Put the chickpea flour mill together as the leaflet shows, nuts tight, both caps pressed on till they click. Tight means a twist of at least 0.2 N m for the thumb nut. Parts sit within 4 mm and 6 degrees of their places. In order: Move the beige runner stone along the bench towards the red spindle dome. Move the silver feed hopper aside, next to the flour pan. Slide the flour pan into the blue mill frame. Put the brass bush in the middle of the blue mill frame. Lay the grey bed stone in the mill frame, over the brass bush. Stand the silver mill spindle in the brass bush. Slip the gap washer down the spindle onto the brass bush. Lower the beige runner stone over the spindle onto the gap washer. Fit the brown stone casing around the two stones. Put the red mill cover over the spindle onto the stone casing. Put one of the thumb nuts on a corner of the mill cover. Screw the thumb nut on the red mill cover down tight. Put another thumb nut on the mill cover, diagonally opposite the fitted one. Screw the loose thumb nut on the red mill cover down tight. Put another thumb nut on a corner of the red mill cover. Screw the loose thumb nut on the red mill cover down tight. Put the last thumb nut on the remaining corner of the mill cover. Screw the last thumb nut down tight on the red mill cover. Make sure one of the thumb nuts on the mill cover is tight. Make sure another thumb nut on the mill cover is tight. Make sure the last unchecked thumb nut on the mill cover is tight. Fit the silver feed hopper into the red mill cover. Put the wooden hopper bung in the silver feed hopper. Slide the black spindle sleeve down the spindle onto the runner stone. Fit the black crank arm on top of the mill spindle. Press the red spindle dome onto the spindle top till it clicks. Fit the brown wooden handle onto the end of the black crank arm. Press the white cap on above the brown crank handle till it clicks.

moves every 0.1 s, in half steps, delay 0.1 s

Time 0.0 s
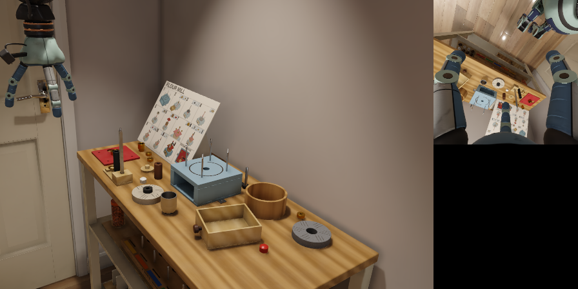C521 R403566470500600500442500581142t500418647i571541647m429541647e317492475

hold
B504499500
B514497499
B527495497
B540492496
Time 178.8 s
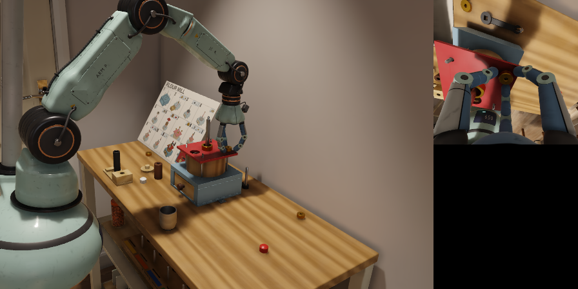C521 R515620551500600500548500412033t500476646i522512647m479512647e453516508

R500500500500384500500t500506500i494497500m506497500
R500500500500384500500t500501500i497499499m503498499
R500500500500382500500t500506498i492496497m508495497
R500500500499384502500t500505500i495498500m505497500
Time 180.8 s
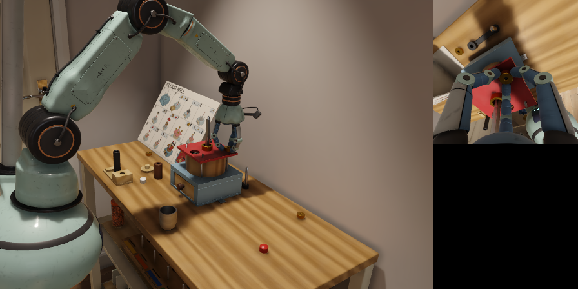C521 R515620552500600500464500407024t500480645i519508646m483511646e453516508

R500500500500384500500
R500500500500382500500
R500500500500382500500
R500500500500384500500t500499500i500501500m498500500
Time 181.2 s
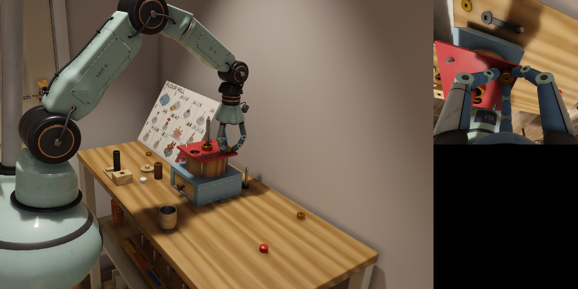C521 R515620552500600500538500407026t500479645i520509646m482512646e453516508

R500500500500382500500t500503502i497500501m502498501
R500500500500382500500t500507502
R500500500500382500500t500503501i496499501
R500500500500384500500i495498500m504497500
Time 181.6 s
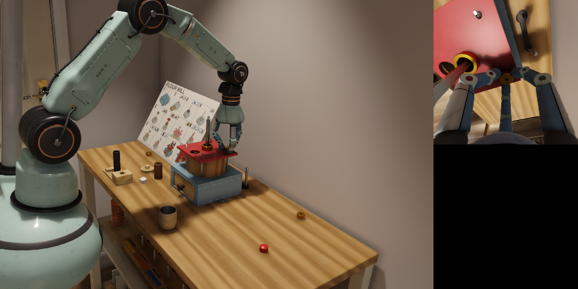C521 R515620552500600500598500481023t500482647i518510647m482510647e453516508

R503500500500392500500t500502499i499500499m502500499
R502500501500432500500t500508497i494496496m508497496
Rt500513495i488492493m514495493
R500500500500496500500t500514494i487491493m516493492
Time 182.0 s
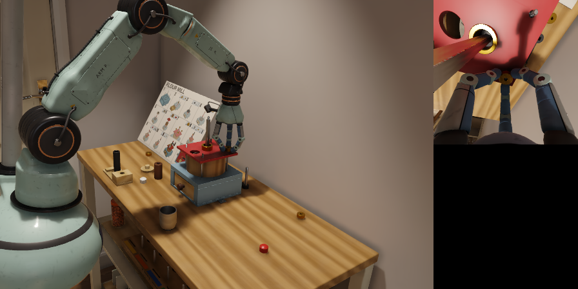C521 R515620551500600500591500542021t500483647i516510646m482509647e453516508

Rt500514493i486490492m517492491
Ri485489492m517491491
R502500501500508500500t500510495i490492494m512494494
R502500501500550500500t500511495i489491494m514493493
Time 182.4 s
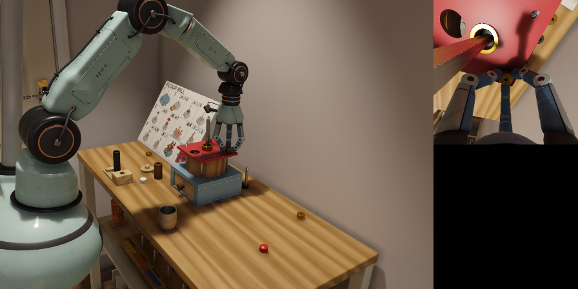C521 R515620551500600500591500542019t500484647i515510646m483509646e453516508

R500500500500592500500t500513494i487490492m516493492
R499500502500614500500t500514493i485490491m516491491
R500500503500616500500i484491491
R502500501500616500500
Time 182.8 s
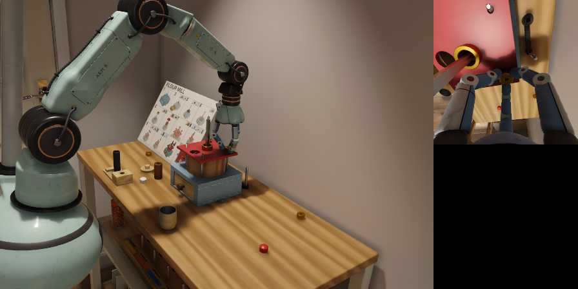C521 R515620551500600500597500476019t500484646i517508646m485510646e453516508

R502500501500618500500
R500500500500618500500
R500498500500616500500
R500500500500618500500
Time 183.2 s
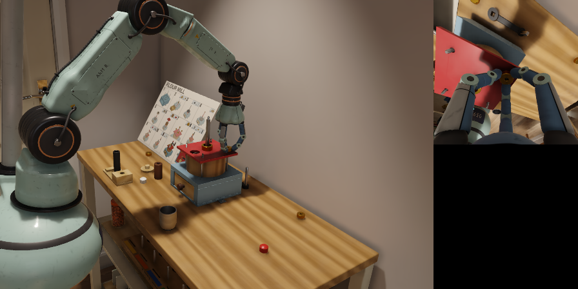C521 R515620552500600500554500416019t500484646i516508646m485510646e453516508

R500500500500618500500t500510496i487493494m511492494
R500498500500618500500t500504498i495498498m504497498
R500500500498602499500t500499500i501501500m499501500
R498500499498518499500t500497500i502502500m497502500
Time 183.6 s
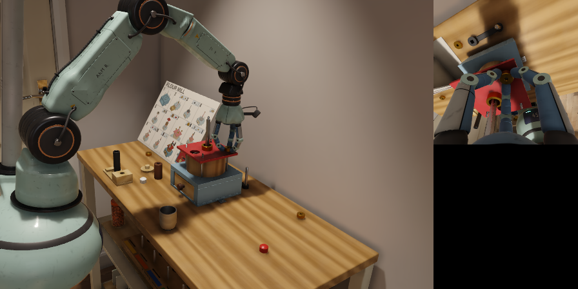C521 R515620552500600500460500409021t500483647i517508647m484510646e453516508

R498500499500432500500t500495500i504502500m496502500
R500500500500392500500t500493500i504503500m495502500
R500500500500384500500t500495500m497501501
R500500500500382500500t500498500i501501500
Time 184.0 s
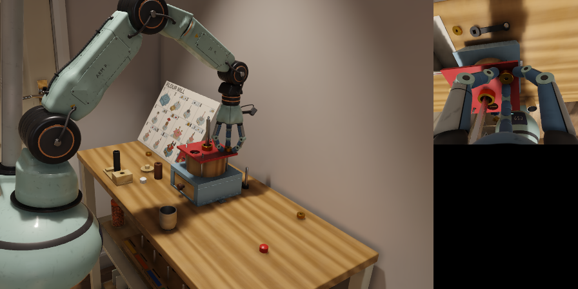C521 R515620552500600500506500400031t500476647i521511647m480512646e453516508

R500500500500384500500
R500500500500384500500i499500500
R500500500500384500500t500506500i494498500m505497500
R500500500500382500500i490495500
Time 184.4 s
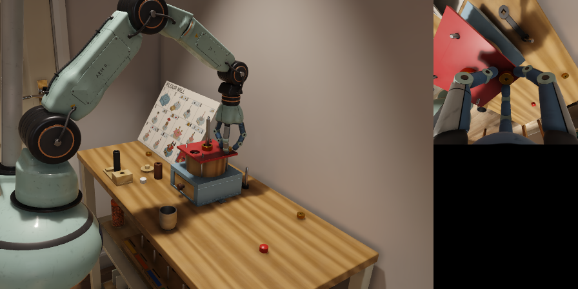C521 R515620552500600500581500441033t500476647i522512647m479512647e453516508

R500500500500382500500t500506500i495498500m505497500
R500500500500382500500t500506500i498499500m506496500
R500500500500400500500t500503499i496497498m505497498
R500500500500482500500t500508496i490493495m511495494
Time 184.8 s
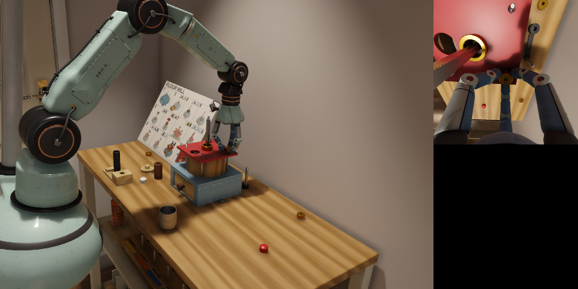C521 R515620552500600500599500514022t500482647i516510647m483509648e453515508

R502502501499568502500t500512493i484490491m517492490
R500500500499608502500t500513493i483491490m518490489
R500500500500616500500i482493491m516489490
R500498500500618500500i482494491
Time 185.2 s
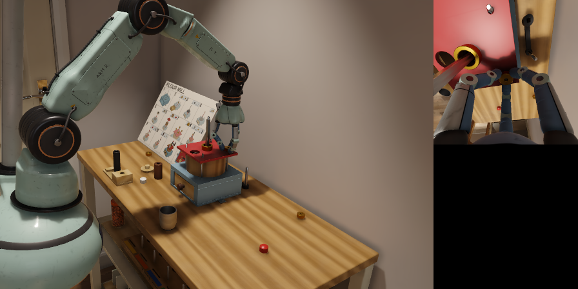C521 R515621552500600500597500476018t500483646i516507646m485510647e453516508

R500498500500618500500
R500500500500618500500
R498498499500618500500
R498498499500618500500
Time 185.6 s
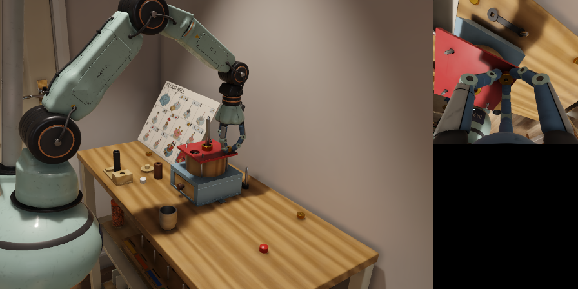C521 R515621552500600500543500410018t500483646i516507646m485510647e453516508

R498498499500616500500t500509496i486496494m511491494
R498498499500616500500t500503499i495499498m504497498
R498498499500602500500t500499500i501501500m499501500
R497500500500520500500t500497500i503502500m497502500
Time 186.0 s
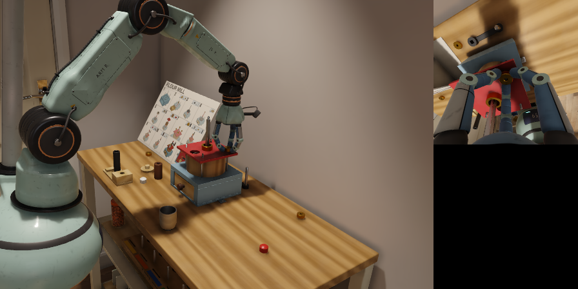C521 R516621552500600500469500405019t500483646i516507647m485510647e453516508

R497500500500432500500t500496500i504503500m496502500
R498500499500390500500t500494500i504504500m495502500
R500500500500382500500t500496500
R500500500500382500500i501502500m498500500
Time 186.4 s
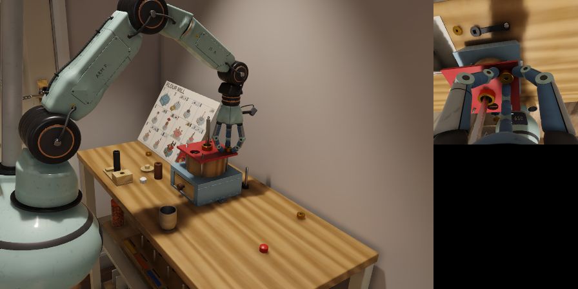C521 R515620551500600500505500400031t500476647i521511647m480512647e453515508

R500500500500382500500
R500500500500384500500
R500500500500384500500t500506500i494497500m505497500
R502500501500384500500t500510500i491495500
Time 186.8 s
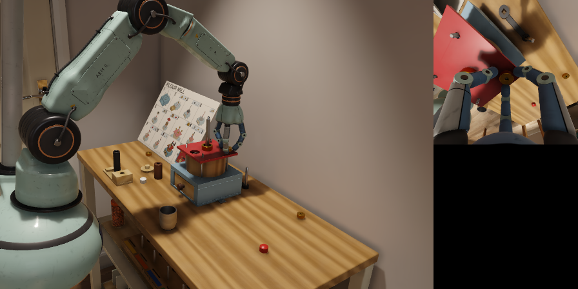C521 R515620551500600500581500441032t500476647i521512647m479512647e453516508

R502500501500382500500t500505500i495497500m505497500
R500500500500384500500t500503500i495497500m505497500
R500500500500392500500t500504498i495496497m506498497
R500500500500430500500t500509496i489493494m512495494
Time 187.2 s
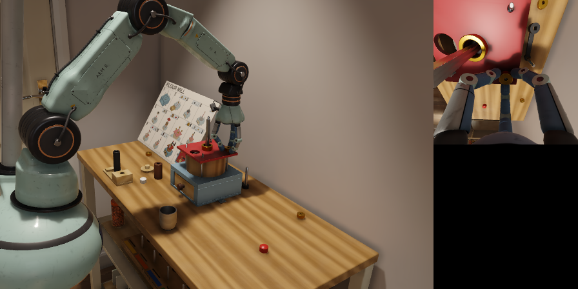C521 R515620551500600500597500524022t500482647i516510648m482509648e453516508

Rt500514493i484489489m518492490
Ri484489490
hold
R500498500500508500500
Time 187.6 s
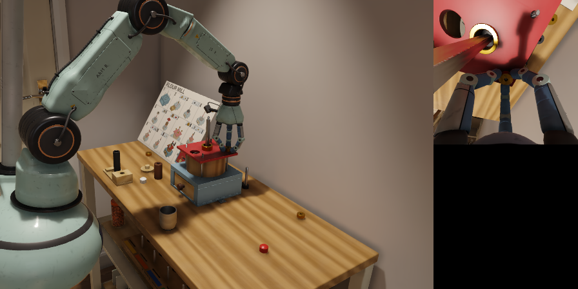C521 R515621551500600500591500543019t500483646i515509647m483508646e453516508

R500500500500548500500m518493491
R500500500500592500500
R500498500500612500500
R500498500500616500500
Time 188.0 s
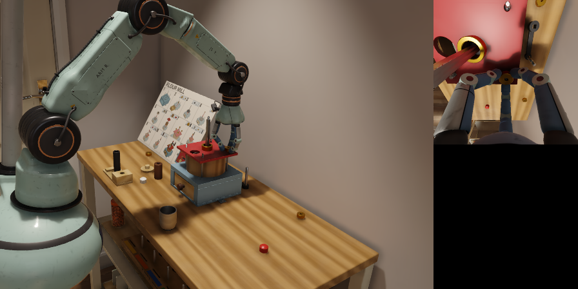C521 R515621551500600500600500508019t500483646i516508647m484509646e453516508

R500500503500616500500
R502500501500618500500i482491490m515492491
R500498500500618500500
R500498500500618500500
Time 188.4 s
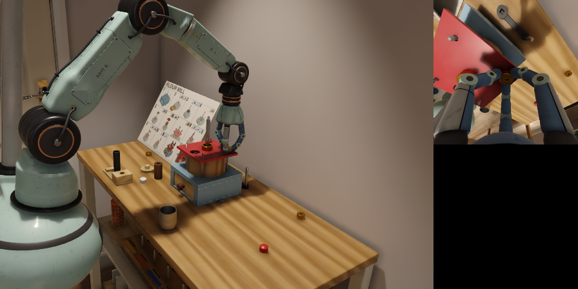C521 R515621551499600500562500422019t500483646i516508647m485509646e454516508

R500500500500618500500
R500498500498616499500t500510496i486493493m511494494
R500498500498618499500t500503499i495498498m504498498
R500500500500600500500t500499500i501501500m499501500
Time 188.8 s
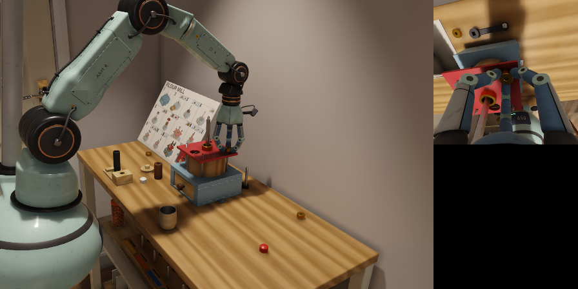C521 R515621552500600500479500402019t500483646i516508647m485509646e453516508

R498500499500520500500t500497500i503501500m497501500
R498500499500432500500t500495500i504502500m496502500
R500500500500390500500t500494500i504503500m495503500
R500500500500382500500t500496500m497502500
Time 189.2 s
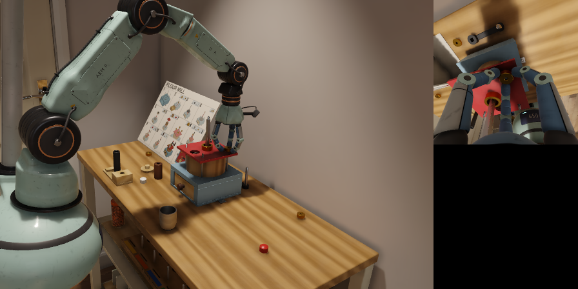C521 R515621552500600500484500401027t500478647i520510647m481511646e453516508

R500500500500384500500i501502500
R500500500500382500500
R500500500500382500500
R500500500500382500500t500506500i494497499m504497500
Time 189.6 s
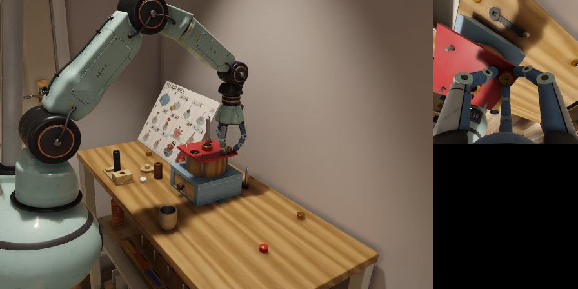C521 R515621552500600500557500418033t500476647i522512647m479512646e453516508

R500500500500384500500t500510500m509495500
R500500500500384500500t500505500m508495500
R500500500500384500500t500505500i496498500m499500500
R500500500500398500500t500504498i496497498m505498497
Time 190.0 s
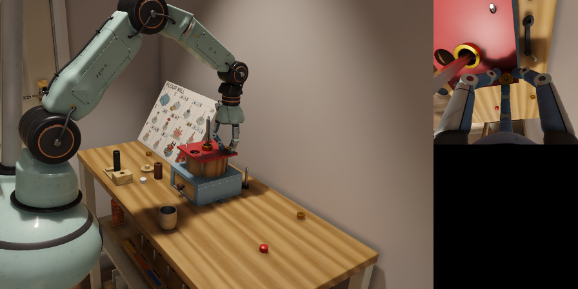C521 R515621551500600500600500503022t500482647i517510647m483509648e453516508

R500500500500480500500t500509496i490493495m512495494
R501500498500568500500t500513493i486491491m518491490
R502500501500610500500t500513493i485491491m518491490
R502500501500616500500t500511494i486494493m514491492
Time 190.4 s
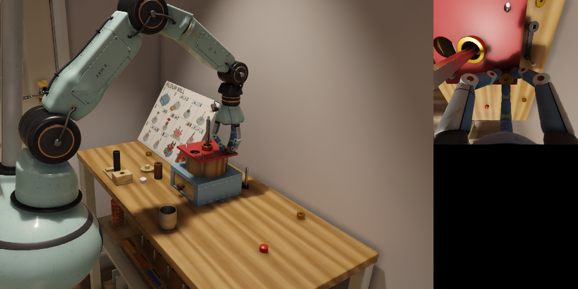C521 R515621551500600500600500498019t500484646i516507646m485510646e453516508

R500498500500616500500t500512494i484494492m515490491
R500498500500618500500
R500498500500618500500
R498498499500618500500i484495492m515489491
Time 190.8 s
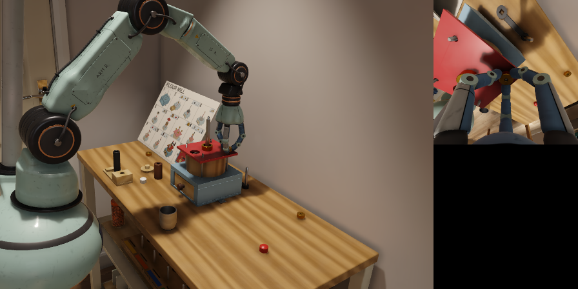C521 R515621552500600500562500421019t500484646i516508646m484510646e453516508

R498498499500616500500
R498498499500618500500t500509496i488496494m511492494
R498498499500618500500t500503498i496498498m504497498
R498498499500600500500t500499500i501500500m499501500
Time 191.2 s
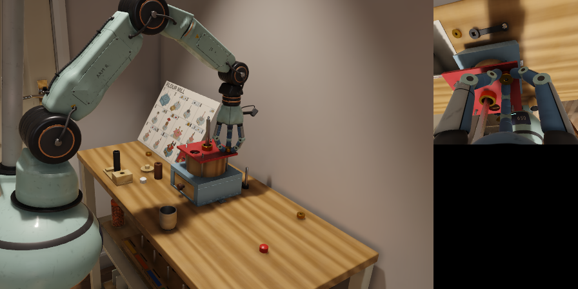C521 R516621552500600500479500402019t500483646i516508646m484509646e453516508

R498498499500520500500t500497500i502502500m497502500
R498498499500432500500t500496500i503503500m496503500
R500500500500390500500t500494500i504504500m496502500
R500500500500384500500t500495500i502503500
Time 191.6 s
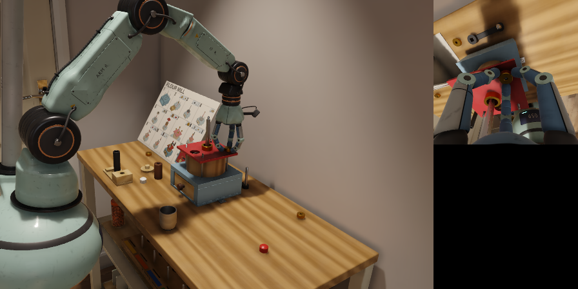C521 R515620551500600500484500401027t500479647i519510646m481512646e453516508

R500500500500384500500t500497500
R500500500500384500500
R500500500500382500500t500501500
R500500500500384500500t500506500i496498500m504497500
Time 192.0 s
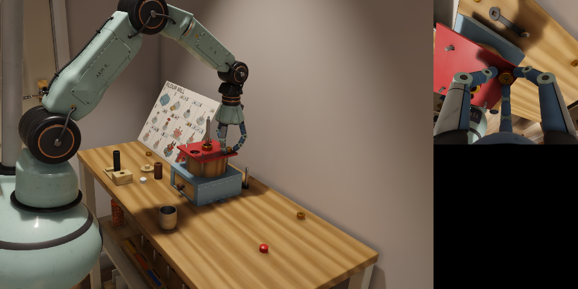C521 R515620551500600500557500418033t500475647i521512646m479512646e453516508

R500500500500382500500t500503500i499500500m501499500
R500500500500384500500t500505498i493496498m507496497
R500500500500384500500t500505500i497498500m504498500
R500500500500392500500t500504501
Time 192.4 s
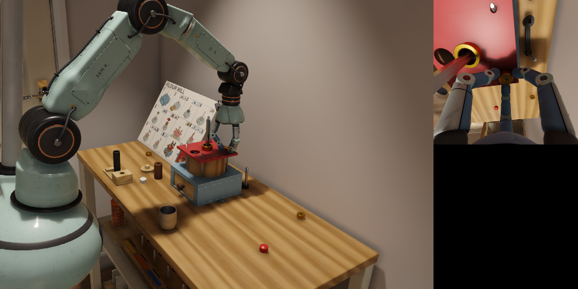C521 R515620551500600500600500503023t500480646i517510645m483510645e453516508

R499500502500432500500t500498501i502500501m499501501
R500502500499474502500t500503497i494496497m505497497
Rt500508495i489493494m512494493
Rt500506497i492496496m508496496
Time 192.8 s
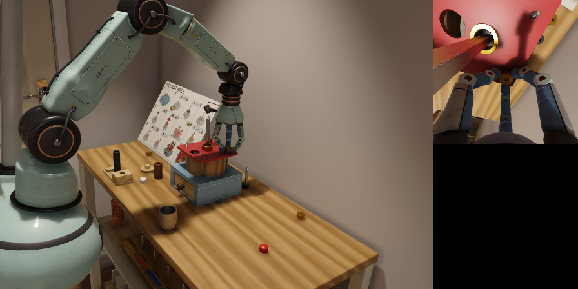C521 R515621551500600500590500543021t500482646i516509646m483509646e453516508

R500498500t500506498i492496496m508496496
Ri491496496m509495496
R500498500501526498500t500507497m510495495
R500498500500574500500i490495495
R500498500500606500500m510494495
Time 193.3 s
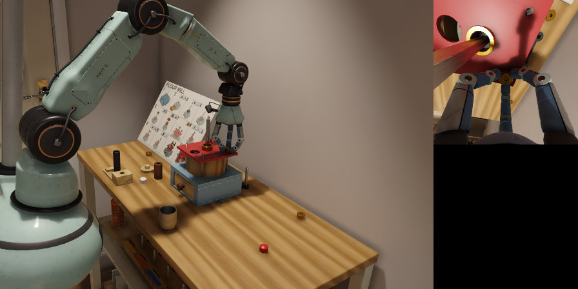C521 R515621551500600500596500529020t500482646i516508645m484509645e453516508

R500498500500616500500t500508496i488495494m511493494
R500498500500616500500t500509496i486494494m512492494
R500498500500618500500t500510496i485494493m513491493
R500498500500618500500
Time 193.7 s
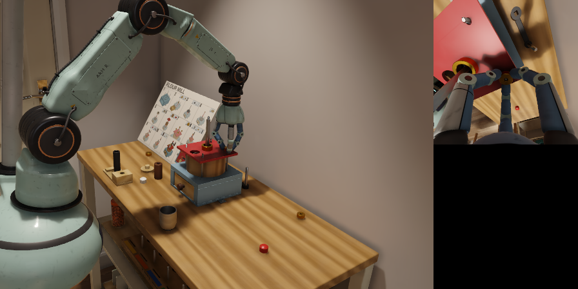C521 R515621552500600500584500446019t500483645i516508645m484509645e453516508

R498498499500618500500
R498498499500618500500
R498498499500618500500
R498498499500618500500t500505498i492497497m506495497
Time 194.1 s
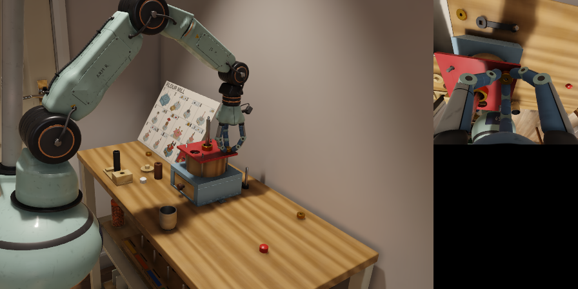C521 R516621552500600500512500401019t500483646i516508645m485509645e453516508

R497498500500616500500t500501500i499500500m500499500
R497498500500564500500t500498500i501502500m498501500
R497500500500472500500t500496500i502503500m496501500
R498500499500406500500
